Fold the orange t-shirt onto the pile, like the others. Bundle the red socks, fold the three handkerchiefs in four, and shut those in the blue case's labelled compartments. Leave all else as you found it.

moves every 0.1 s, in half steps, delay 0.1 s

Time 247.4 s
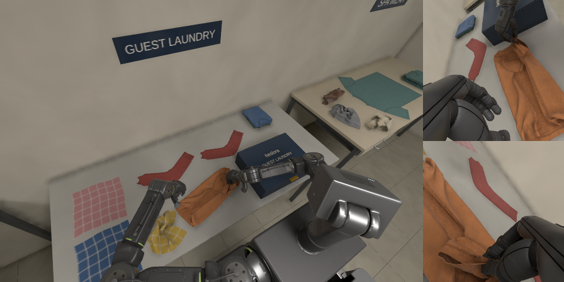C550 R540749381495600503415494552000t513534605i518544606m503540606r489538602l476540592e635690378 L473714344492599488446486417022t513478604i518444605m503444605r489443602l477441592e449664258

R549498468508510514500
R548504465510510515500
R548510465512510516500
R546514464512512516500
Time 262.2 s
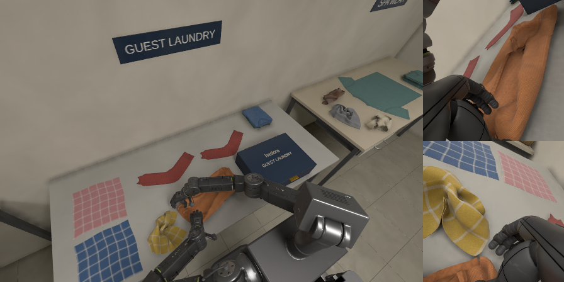C550 R469765351510598482401511504044t513511604i518567605m503567605r490568602l477569592e562707356 L497765332499598517509518402044t513489604i518433605m503433605r489432602l477430592e454702246

R504504500 L503504499
R503510502 L503510499
R505520503 L502520501
R502526504 L502526501
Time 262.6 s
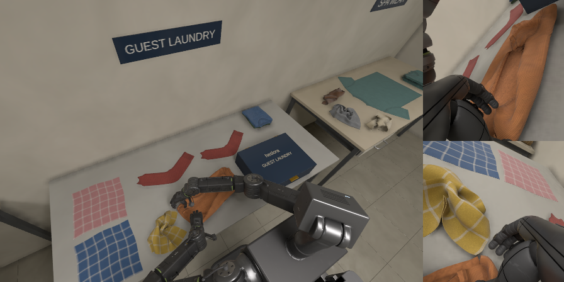C550 R469766351510598482401511504044t513511604i518567605m503567605r490568602l477569592e562707356 L497766332498598518509518402044t513489604i518433605m503433605r489432602l477430592e455703246

R504530505 L503530502
R504530505 L503530502
R503524502 L502526501
R503518502 L502520501
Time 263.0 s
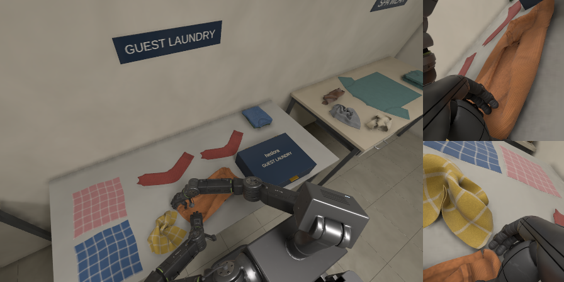C550 R469772352510598482401511504044t513511604i518567605m503567605r490568602l477569592e561709353 L497772333499598518509518402044t513489604i518433605m503433605r489432602l477430592e455705247

R503510502
hold
hold
Rm500501501
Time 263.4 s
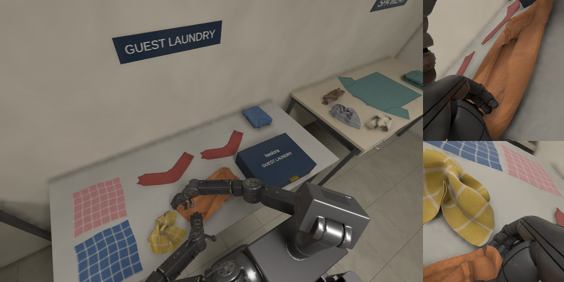C550 R469773352509598482401510504044t513511604i518567605m503567605r490568602l477569592e560710351 L497773333499598517509517402043t512489604i518433605m503433605r489432602l477430592e456707247

hold
Rt500503500i500497500m500498501r500497500l500498500 Lt500497500i500503500m500502500r500503500l500503500
Rt500505500i500495500m500496501r500495500l500496500 L502504501t500495500i500505500m500505500r500505500l500505500
R507502500l500496500 L501504503i500505500r500505500l500505500
R507504500t500505500i500495500m500496500r500495500l500496500 Lt500495500i500505500m500505500r500505500l500505500
R509504501t500504500i500495500m500495500r500495500l500496500 L500504504i500505500m500505500r500505500l500505500e498498508
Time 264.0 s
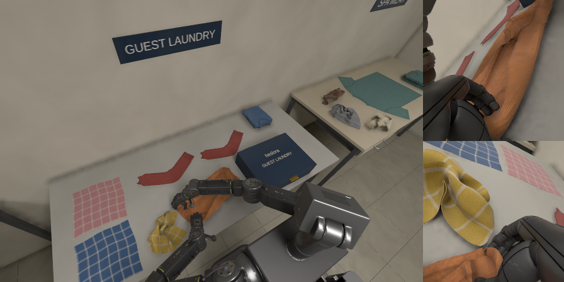C550 R469773352509598483401510504035t513516604i518562605m504564605r490563602l477565592e560710352 L497773333499599517509517402036t512486604i518438605m503437605r489437602l477436592e456707247

Rt500504500i500495500r500495500l500495500 L500504504t500496500i500505500m500505500r500506500l500505500
R509504501t500503500i500495500m500496501r500495500l500495500 L501504505t500496500i500505500m500505500r500506500l500505500
Rt500504500i500495500m500496501r500495500l500495500 L501504505t500496500i500506500m500505500r500506500l500505500
R509504501t500504500i500495500r500495500l500495500 Lt500496500i500506500m500505500r500506500l500505500
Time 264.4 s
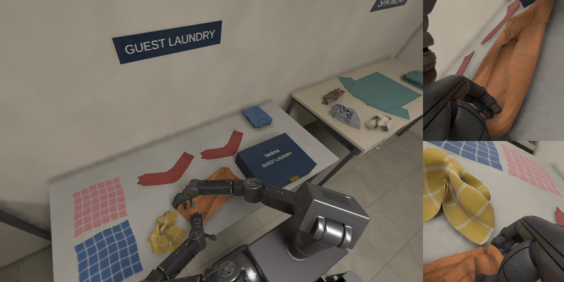C550 R470774352509598483401510504027t513519604i518557605m504559605r490558602l477560592e561710352 L497773333499599517509517402029t512484604i518443605m503442605r489444602l476441592e456706248

Rt500504500i500495500m500496501r500495500l500495500 L501504503t501495500i500506500m500505500r500506500l500505500
R508504498t500504500i500495500m500496501r500495500l500494500 L500504504i500506500m500505500r500506500l501505500
R508504498t499505500i500495500r500495500l500494500 Lt500495500i500506500m500505500r500506500l501505500
R508504498i500495500m500496501r500495500l500494500 L502506504t500495500i500507500m500505500r500506500l500505500
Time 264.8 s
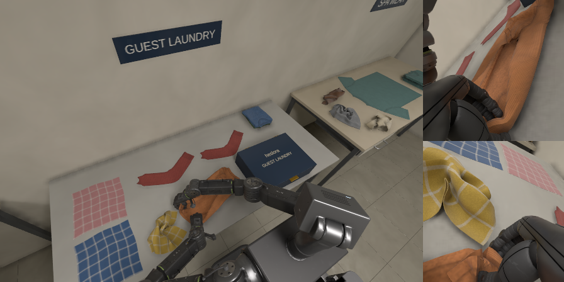C550 R471774352509598483401510504016t513523605i518551605m504553605r490551602l476553592e562711353 L497774334499598517509517402018t513480604i518450606m503448605r489452603l477448592e456707249

R509504501t500505500i500495500m499496501r500495500l500494500 L502506504t500495500i500507499m500505500r500506500l500505500
Rt500506500i500494500r500495500l501494500 Lt500494500i500508499m500505500r500506500l500505500
R507504500t500506500i500494500m500496501r500495500l501494500 Lt500494500i500507498m500505500r500506499l500505500
Rt500507499i500494499m500496500r500495500l501494500 Lt500494500i500507498m500505500r500505499l500505500
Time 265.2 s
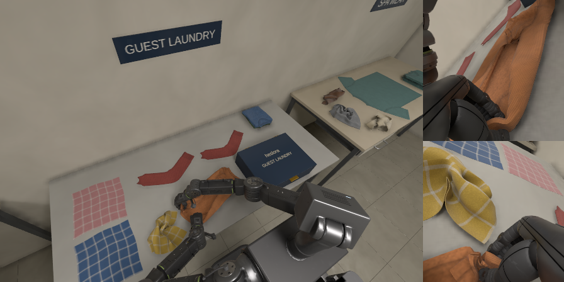C550 R471774352509598483401510504008t513526605i518545606m503548605r490545602l477545592e562711354 L497774335498598518509518402009t513476605i518456606m503453605r489459603l477454592e456707250

Rt499508499i500493498m500496500r500495500l500494500 Lt500493500m500500499l500505500
Rt499504499m500495500r500495500 L501506498t500492500m500499500l500505500
Rr500496500 Lt500494499i499503499m500501500l500503500
Rm500495500 Lt502478492i498509496m500507498
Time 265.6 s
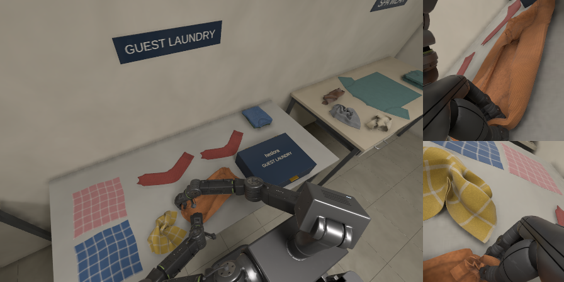C550 R472774352510598483401510504003t513527605i518542606m503543605r490540603l477540592e562711354 L497774335498598518509518402006t513474606i518457606m503452605r489461602l476460592e456707249

Rt500505499i499497499 Lt505463480i497519490m501513495
Rt502522492i498491496m500496497 Lt508454468i497526484m501516492
Rt504538480i497481490m501492494 Li497526485
Rt507548468i497474485m501489492
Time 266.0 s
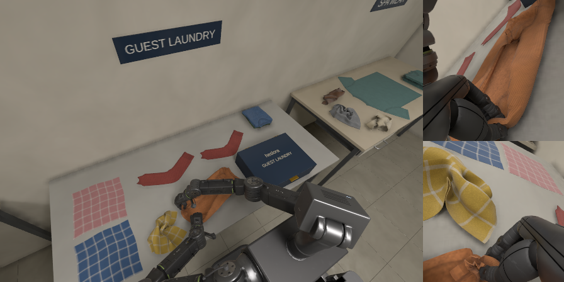C550 R471774352510598482401511504001t513528605i517542605m503541605r490538602l477540592e562711354 L497774335498598518509518402002t513471605i518458605m504455605r489461602l476460592e456707250

Lt507456469
Rt507545469
R503500499t507545468i497473484m501487492 L503502499i496527484
R504494500m500486492 L503496499m499514493
R505486503 L504488500
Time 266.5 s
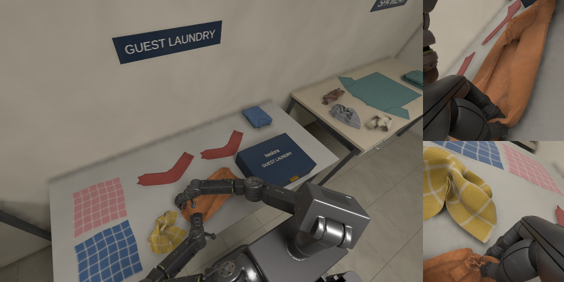C550 R472774352510598482401511504000t513530605i518543606m503542605r490538602l477540592e563711354 L497774335498598518509518402002t513471605i518458606m505455604r489461602l476460592e456707249

R507474504t507545468 L506476501t507455469
R508466502t506541475i497476487m501488494 L508468502m499514493
R508462502t504534482i498480490m501490495 L507462504
R508462502t503528488i498484493m500492497 L505462503
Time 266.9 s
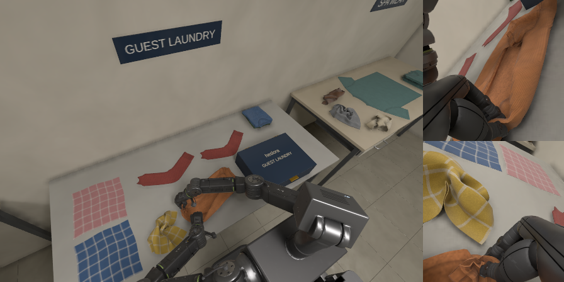C550 R472771353510598482401511504000t513530605i518543606m504542605r490538602l477540592e564710357 L497770335499598518509518402001t513471605i518458606m505456605r489461602l476460592e455706249

R506462501t502526489i498485493 L505464503
R505466503t502529487i498483492 L505468503
R505472503t502527489i497484493 L505474503
R506482501 L504482500
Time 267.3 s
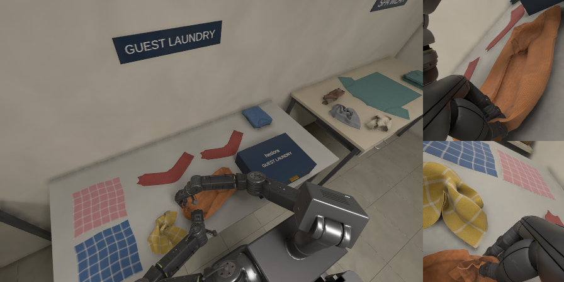C550 R473764354510598483401510504000t514531605i518543606m502540605r490538602l477540592e566707360 L498764336499598518509518402001t513471605i518458606m505456605r489461602l476460592e454703250

hold
Rt502527488m502493496
R503498499 L503498499
hold
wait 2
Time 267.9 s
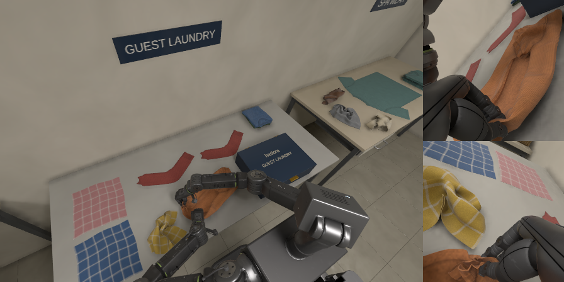C550 R473762354510598482401511504000t514531606i520543606m502539605r490538602l477540592e566707361 L498762336499598518509518402001t513471605i518458606m505456605r489461602l476460592e454703250

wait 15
R508484507500498500500e503486511 L510486503499502502500
R514470515501496503500e508476526 L515472506497504501500
R520456525501492503500e519468534 L522458513496508502500
R526452531500490504500t502530487i496483492m502493497e522466538 L527452518494512503500
R533450535500488504500e531474539 L533448524494512503500
